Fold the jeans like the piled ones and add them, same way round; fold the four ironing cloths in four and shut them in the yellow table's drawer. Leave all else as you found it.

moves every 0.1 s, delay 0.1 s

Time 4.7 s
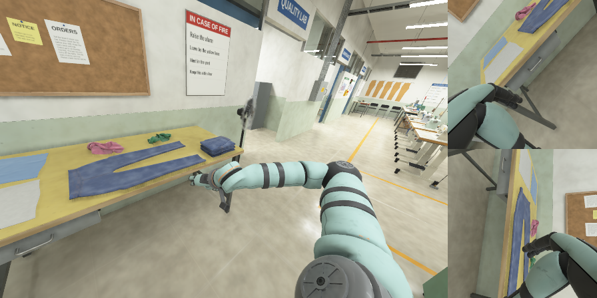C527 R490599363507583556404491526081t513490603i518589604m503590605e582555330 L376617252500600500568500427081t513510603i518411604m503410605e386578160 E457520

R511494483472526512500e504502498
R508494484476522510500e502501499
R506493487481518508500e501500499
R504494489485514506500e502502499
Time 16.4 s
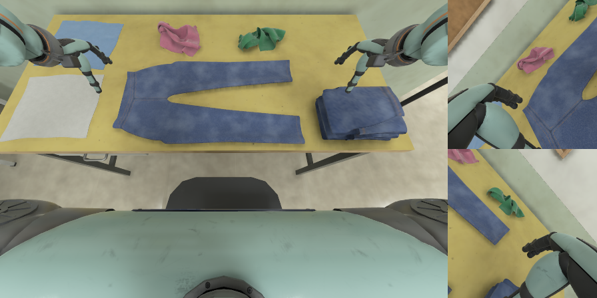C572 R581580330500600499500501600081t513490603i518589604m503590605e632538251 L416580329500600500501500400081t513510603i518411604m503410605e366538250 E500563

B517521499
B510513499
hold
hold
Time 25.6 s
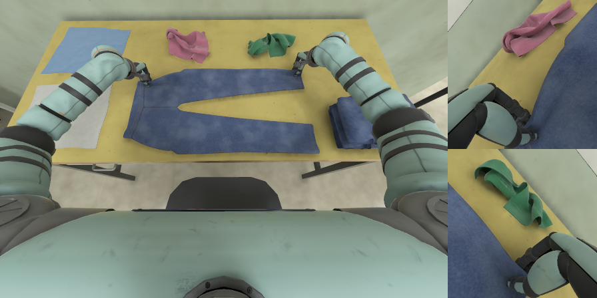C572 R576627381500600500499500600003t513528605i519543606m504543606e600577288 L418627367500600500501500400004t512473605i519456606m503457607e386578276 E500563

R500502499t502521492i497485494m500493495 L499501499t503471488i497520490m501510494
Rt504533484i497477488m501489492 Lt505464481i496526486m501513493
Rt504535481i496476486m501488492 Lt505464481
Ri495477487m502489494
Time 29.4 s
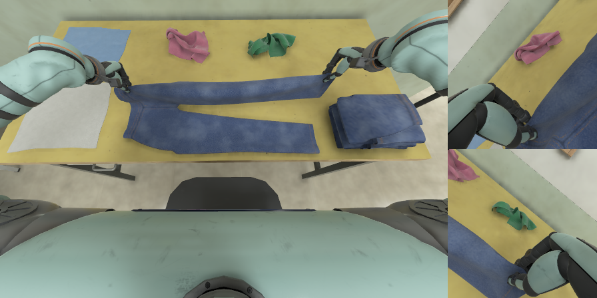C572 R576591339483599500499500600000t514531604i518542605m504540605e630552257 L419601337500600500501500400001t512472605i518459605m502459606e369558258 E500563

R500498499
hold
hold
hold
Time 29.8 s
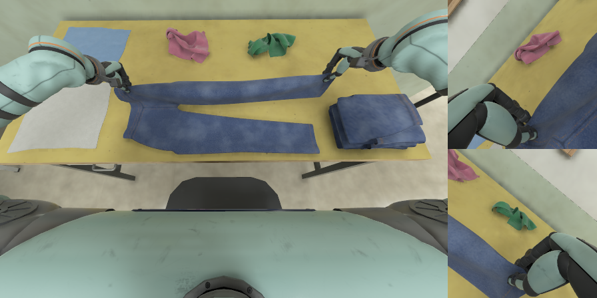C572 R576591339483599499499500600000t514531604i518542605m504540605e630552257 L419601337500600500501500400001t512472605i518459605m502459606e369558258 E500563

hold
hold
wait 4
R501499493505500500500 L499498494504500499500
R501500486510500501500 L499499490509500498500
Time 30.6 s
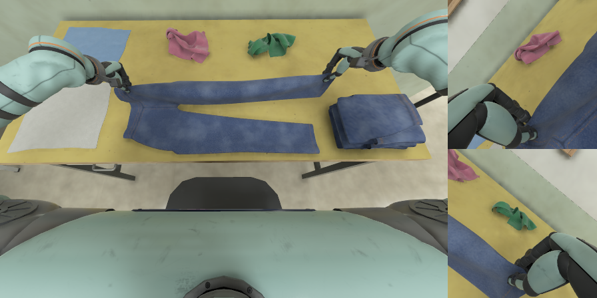C572 R576591338483599501499499600000t514531604i518542605m504540605e630552257 L419601337500600501501501400001t512472605i518459605m502459606e369558258 E500563

R501501482512500501500 L499499488512501497500
R500503480512500501500 L499500487513501497500
R500505480513499502500 L499501486514500498500
R500506480514499502500e502520465 L500503486514500497500
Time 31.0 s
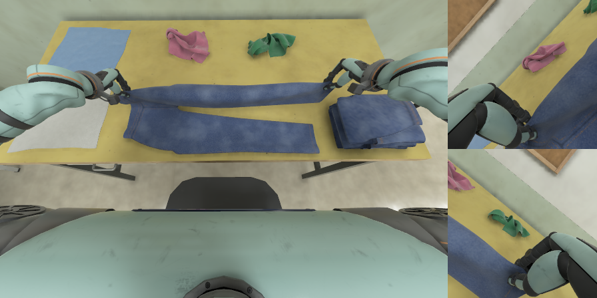C572 R577592332482597519499481598000t514531604i518542605m504540605e633551246 L418602333504598519501519402001t512472605i518459605m502459606e366558249 E500563

R500507479515499502500 L500504486515501497500
R501508478516500502500 L500504485516501498500
R501509478516500502500 L500504483516501498500
R501511478516499502500 L499506483517501498500
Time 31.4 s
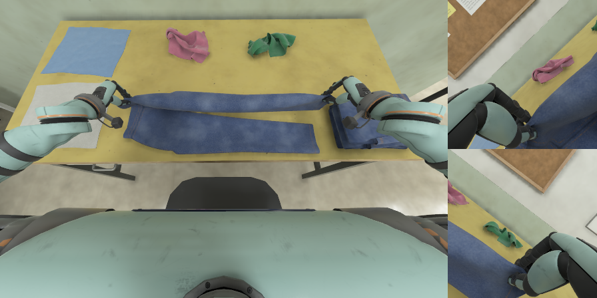C572 R577596323478589540499459591000t514531604i518542605m504540605e632564228 L419604327508591541501541409001t512472605i518459605m502459606e366565234 E500563

R501513478517499502500 L499507484517501498500
R501515478517499502500 L499509484517501498500
R501518477516499502500 L499511483517501499500
R501520476515499501500 L499512482516501500500t505464481
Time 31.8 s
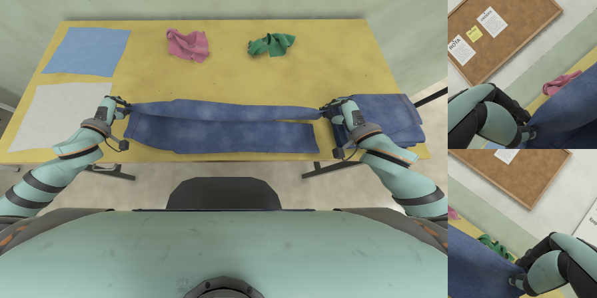C572 R577602315475575561500437578000t514531604i518542605m504540605e620582206 L419607321512577562501563422001t512472605i518458605m502459606e374581215 E500563

R500520476513499500500 L500513482513501500500
R500520478511499500500 L500514484511500500500
R501520480509499501500 L500514486510500500500
R501520482508500501500 L501513487508500500500
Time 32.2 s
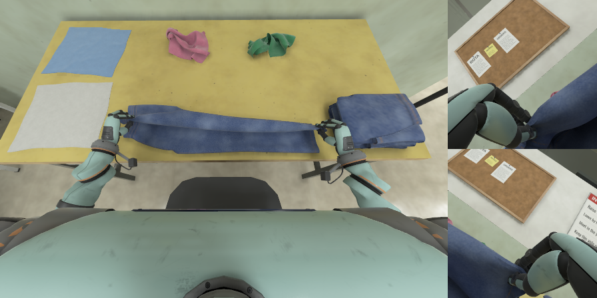C572 R577611305474562574499423564000t514531604i518542605m504540605e603591189 L419613314512564576501577436001t512472605i518458605m502459606e395597197 E500563

R500518485506500500500 L501512488506500500500
R500515487504500500500 L500511491504500500500
R500509493 L500506495502500500500
R500502498 L500501499501500500500
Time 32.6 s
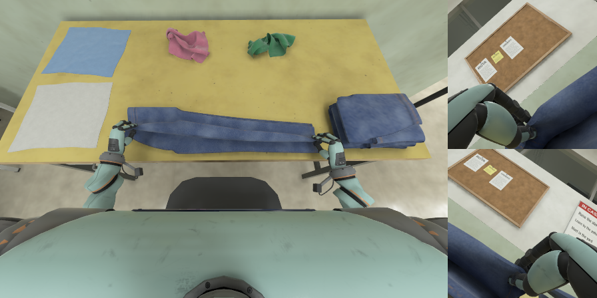C572 R577618299474556579500418558000t514531604i518542605m504540605e591593182 L419619310512557581501582442001t512471605i518458605m502458606e414604190 E500563

R500499500500499500500
hold
hold
R500498500
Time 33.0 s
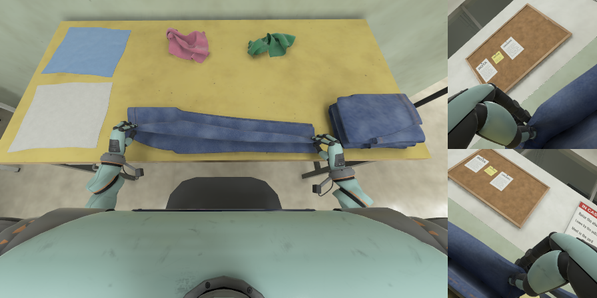C572 R577619299474556579499418558000t514531604i518542605m504540605e591593182 L419619310512557581501582443000t512471605i518458605m502458606e416605189 E500563

hold
R500498501
L499498501
R501499501
hold
R500498500
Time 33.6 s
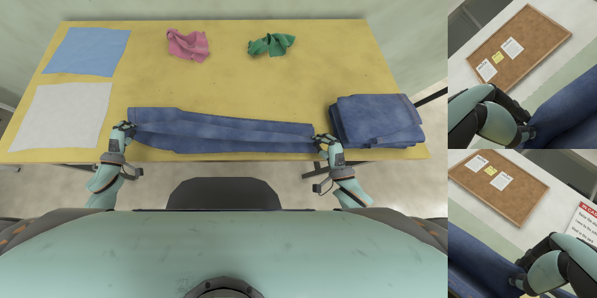C572 R577619299474556579499418558000t514531604i518542605m504540605e592594182 L419619310512557581501582443000t512471605i518458605m502458606e416605189 E500563

hold
hold
R500499500t504533482 Li496525485
Rt503528486i497481490m500493495 Lt504470486i497520489m502509494
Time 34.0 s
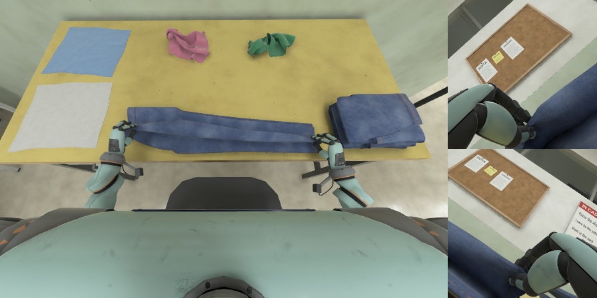C572 R577619299474556579499418558000t514531604i518542605m504540605e592594182 L419619310512557581501582443000t512471605i518458605m502458606e416605190 E500563

Rt501511495i499499498m500504498 Lt502486495i499501499m501497498
Rt499494500i499512500m500514500 Lt501503499i500488500m501489499
Rt499489501i500515500m500515501 Lt501508500i500485500m500486500
Rt499487501i499515499m501516501 Lt500511500i500485498m502486499
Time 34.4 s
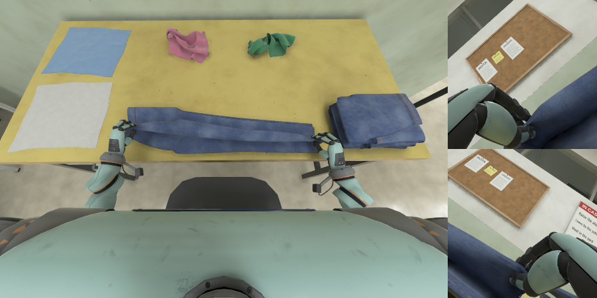C572 R577619299474556579499418558001t513532603i518546606m503544604e592594182 L419619310512557581501582443003t512470604i518454606m502454605e416605189 E500563

Rt500491501i500509500m501509501 Li500491500m501491500
Rt500497500i500503500m501504500 Lt500503500i500497500m501497500
Ri500499500
Rt500501500m500499500
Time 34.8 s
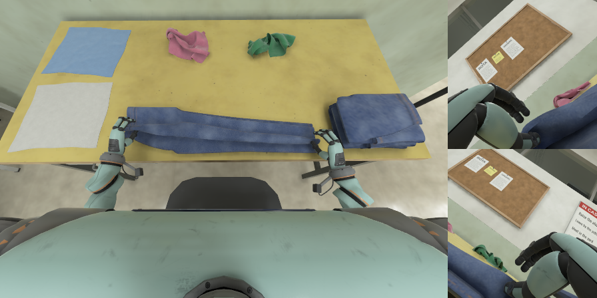C572 R577619299474556579499418558026t513520605i518559605m504559605e592594183 L419619310512557581501582443026t513480604i518441605m504442605e416605190 E500563

Li500501500
R500499499499500500500 L500499500498500500500
R500500498496500500500 L500500499495500500500
R500501497494500500500 L500501497493500500500
R500501495494500500500 L500501495492500500500
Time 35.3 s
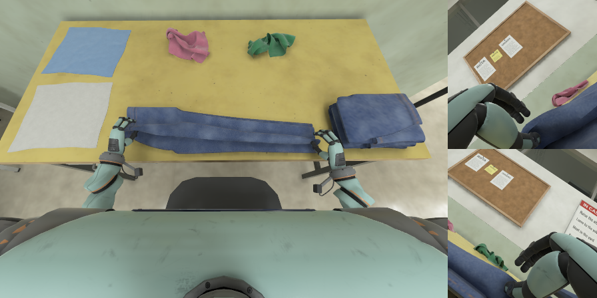C572 R577619299474558577499420560024t513521605i518558605m504558605e593592182 L419619310512560579501580440025t513480604i518442605m504442605e412603189 E500563

R499501494493500500500 L500501494492500500500
R500501493492500500500 L500501493491500500500
R500501492492500500500 L500501492491500500500
R500501491492500500500 L500501491490500500500e469475504
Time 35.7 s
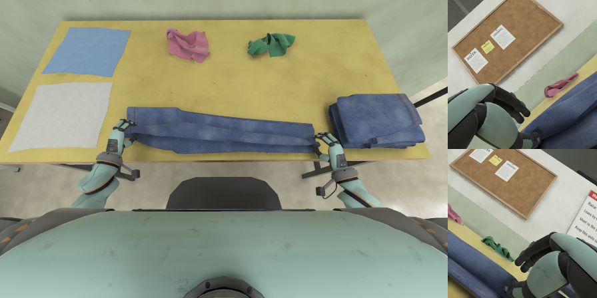C572 R577620296474566570499427568024t513521605i518558605m504558605e597588181 L419620307512569571501571430025t513480604i518442605m504442605e399595189 E500563

R500501490492500501500 L499501490491501499500e471474504
R500501489493499501500 L499501490492502498500e478477503
R500501489494498501500 L498500491493502497500e484481501
R501500490495498502500 L498499491494502497500e487483500
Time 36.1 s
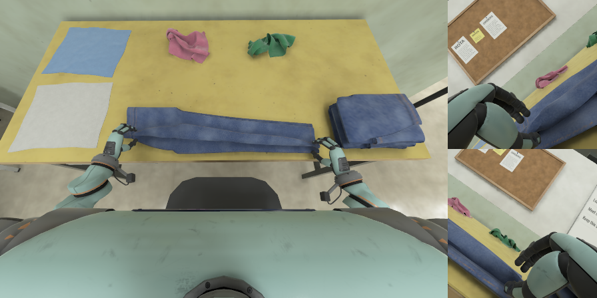C572 R577622291473574562499435576024t513521605i518558605m504558605e601581179 L419622302514578561501561421025t513480604i518442605m504442605e388585190 E500563

R501500491496499502500 L498500492496502497500e490485500
R501499492497499502500 L499500493497502497500e492487499
R500499495498499501500 L499499495e496492499
R500499498 L499499498499501500500e499497500
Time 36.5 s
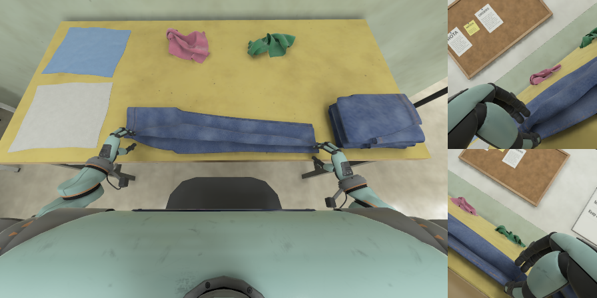C572 R577622287469577557500440580024t513521605i518558605m504558605e604575178 L418622298520582555501555417025t513479604i518442605m504442605e383578190 E500563

L500499500499500500500
L500499501
hold
hold
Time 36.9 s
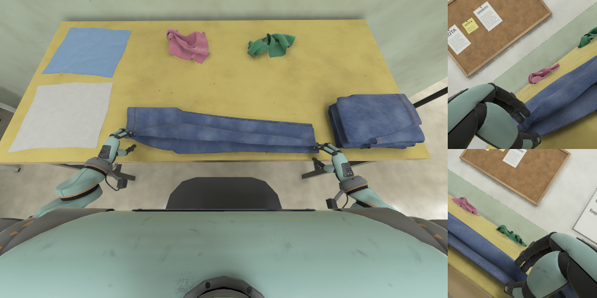C572 R577622286469577556499441581024t513521605i518558605m504558605e605575178 L418622298520582553501554416025t513479604i518442605m504442605e383577190 E500563

hold
hold
R500500500
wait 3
B494500500
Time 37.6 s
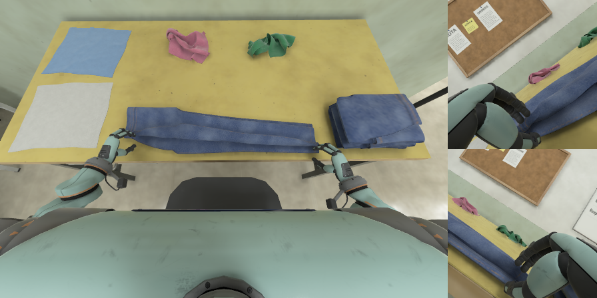C572 R577622286469577556499441581024t513521605i518558605m504558605e604575178 L418622298520582553501554416025t513479604i518442605m504442605e383577190 E500563

B480500501
B465500502
B455500502
B451500501
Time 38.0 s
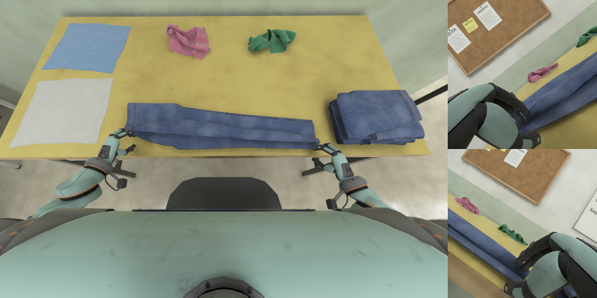C572 R577623284469577555499442581024t513521605i518558605m504558605e604574174 L418622296520583553501554416025t513479604i518442605m504442605e383577187 E500563

B455500501
B467500502
B484500501
hold
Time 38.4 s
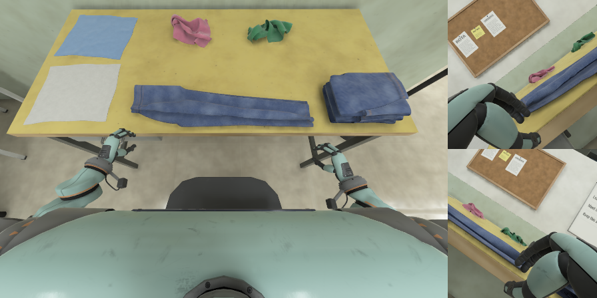C571 R577622287469576557499440580024t513521605i518558605m504558605e604575181 L418622299520582554501555417025t513479604i518442605m504442605e383578194 E500563

hold
hold
hold
hold
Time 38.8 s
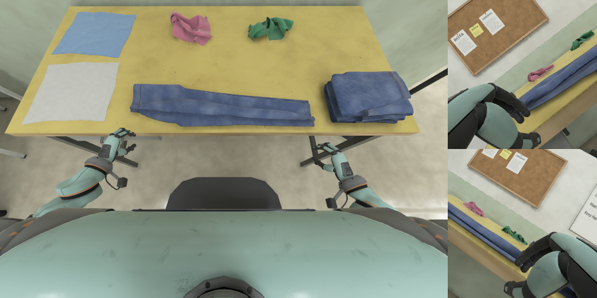C572 R577623286469577555499441581024t513521605i518558605m504558605e605575176 L418622297520582553501554416025t513479604i518442605m504442605e383577189 E500563

hold
hold
hold
R500494513499499500500t500504500i500497500m500496500 L500494511499502501500t500497500i500504500m500504500
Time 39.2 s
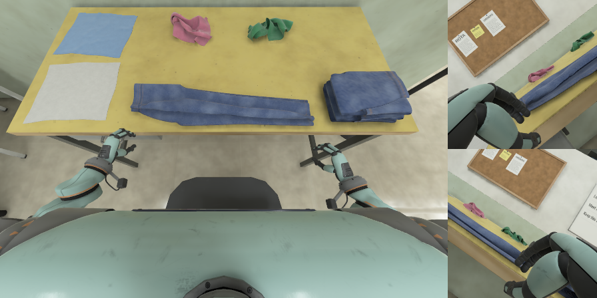C571 R577622286469577556499441581024t513521605i518558605m504558605e604575178 L418622298520582554501554416025t513479604i518442605m504442605e383577191 E500563

R500489524499497499500t500505500i500496500m500495500 L501488520498503501500t500496500i500505500m500505500
R499487530498497499500t500505500i500496500m500495500 L503485525496504501500i500505500m500505500
R499486533497497499500t500505500i500496500m500495500 L505485529495504502500t500496500i500505500m500505500
R498486536496496498500t500505500i500496500m500495500 L508485532495504503500t500497500i500505500m500505500
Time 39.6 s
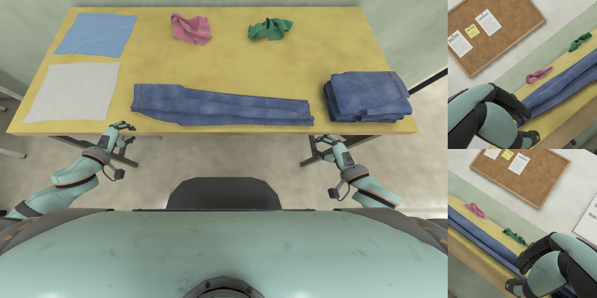C571 R577619295468578553496443582017t513525605i518555605m504554605e612576187 L418618305521584550497552414017t513476604i518446605m504446605e374573202 E500563

R496487538495496496500t500505500i500496500m500495500 L510486533494505503500t500497500i500505500m500505500
R492490539493496495500i500495500 L514490535493505504500t500496500
R487492540492496495500t500505498i500497499m500498499 L518493537491505506500
R479494537491497493500t501513495i500492497m500495498 L525495535491504507500t499496500
